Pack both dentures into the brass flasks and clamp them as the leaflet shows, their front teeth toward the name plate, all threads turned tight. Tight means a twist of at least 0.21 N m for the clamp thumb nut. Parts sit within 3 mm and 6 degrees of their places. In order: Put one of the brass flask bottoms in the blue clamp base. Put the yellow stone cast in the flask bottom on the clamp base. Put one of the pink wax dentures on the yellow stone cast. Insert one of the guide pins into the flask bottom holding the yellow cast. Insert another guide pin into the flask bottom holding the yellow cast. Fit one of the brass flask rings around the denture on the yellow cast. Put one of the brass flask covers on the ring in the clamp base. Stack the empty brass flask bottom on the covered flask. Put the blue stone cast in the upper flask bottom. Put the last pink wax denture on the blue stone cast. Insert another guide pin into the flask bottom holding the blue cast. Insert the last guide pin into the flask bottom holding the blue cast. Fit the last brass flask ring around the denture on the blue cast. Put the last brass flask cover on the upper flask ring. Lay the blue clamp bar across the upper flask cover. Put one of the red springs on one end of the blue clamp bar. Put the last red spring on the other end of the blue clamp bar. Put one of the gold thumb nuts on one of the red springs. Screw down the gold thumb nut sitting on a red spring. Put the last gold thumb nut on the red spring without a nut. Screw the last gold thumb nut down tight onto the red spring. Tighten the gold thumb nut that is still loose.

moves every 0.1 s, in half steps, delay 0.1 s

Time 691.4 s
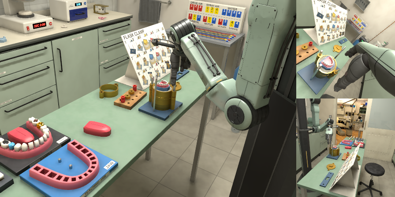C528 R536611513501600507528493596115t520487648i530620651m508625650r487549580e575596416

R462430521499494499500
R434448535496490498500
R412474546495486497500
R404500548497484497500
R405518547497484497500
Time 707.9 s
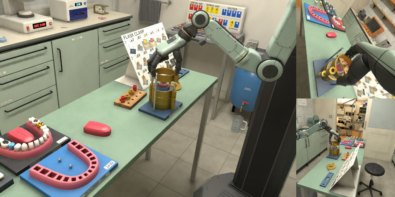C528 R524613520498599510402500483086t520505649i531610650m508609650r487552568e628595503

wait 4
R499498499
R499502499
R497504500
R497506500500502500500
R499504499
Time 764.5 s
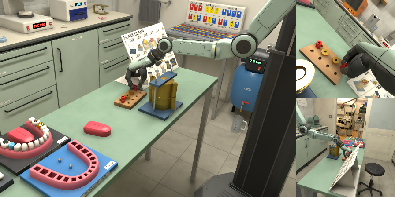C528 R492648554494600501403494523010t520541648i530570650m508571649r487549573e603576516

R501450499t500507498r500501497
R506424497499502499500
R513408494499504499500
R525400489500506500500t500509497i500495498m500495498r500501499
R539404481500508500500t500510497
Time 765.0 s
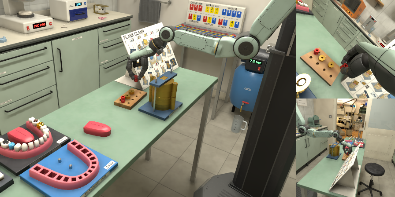C528 R493632553495600501403494525010t520541648i530570650m507571649r487550568e606577515

R555418475499512499500t500511497m500494498
R567428467499516499500
R577436463500518497500
R583440461500518497500
R584444459499520499500
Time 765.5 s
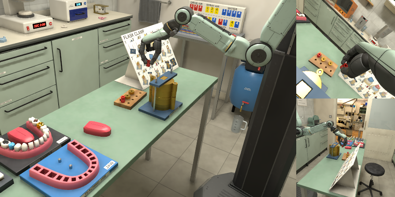C528 R509609546494600502407494537009t520542648i531569649m508570650r486551568e618582508

R586452458499520499500
R586464458499520499500
R571480466499516499500
R544500480500510497500
R519512491
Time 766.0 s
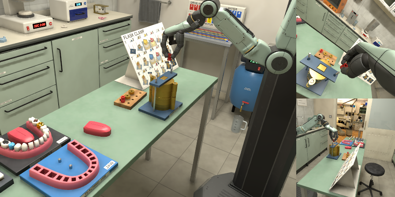C528 R532598535494600503416493553009t520542648i531569649m508570650r486551568e635586501

R503510497
R500504500499500499500
R500500500
hold
hold
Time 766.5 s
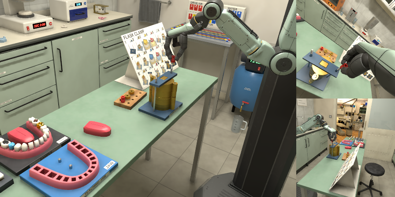C528 R534600534495600503416494555009t520542648i531569649m508570650r486551568e637586500

hold
hold
R499502499
R497504497501500499500
R497504497503500497500
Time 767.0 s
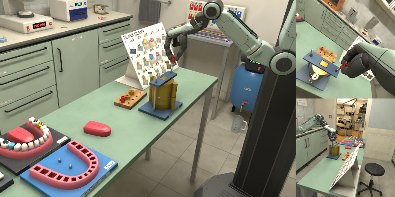C528 R534600534495600503416494555009t520542648i531569649m508570650r486551568e637586500

R497504497504500499500
R497504497
R499504499
R500504500
R500506500
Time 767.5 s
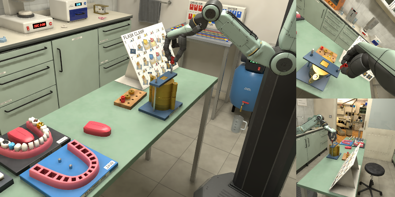C528 R533601533496600505416494554009t520542648i531569649m508570650r486551568e637586500

hold
R501504499
R501506499
R500508500
R500510500
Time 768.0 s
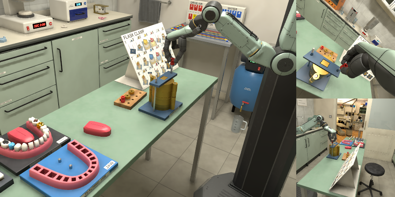C528 R533602533496600505416494554009t520542648i531569649m508570650r486551568e638586499

R500512500
R500510500
R500510500
R500510500
R500510500
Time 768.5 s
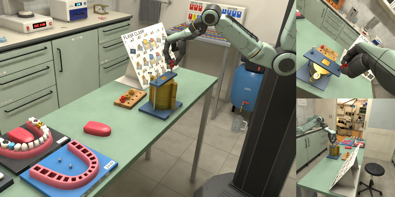C528 R533605533496600505416494554009t520542648i531569649m508570650r486551568e639586499

R500510500
R500510500
R500510500i498496499m500493497
R500512500
R501512499
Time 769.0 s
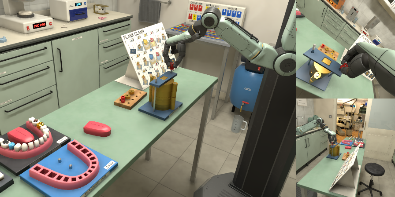C528 R533608533496600505416494555009t520542648i531569649m508570650r486551568e640586499

R501510499
R500510500
R500510500
R500510500
R500510500
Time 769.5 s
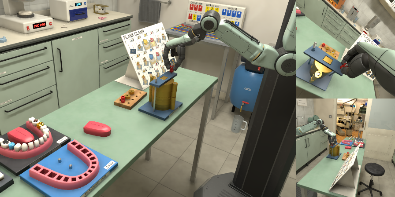C528 R533611533496600505416494554009t520542648i530570650m508570649r486551568e642586498

R500510500
R500506500
hold
R500504500
hold
hold
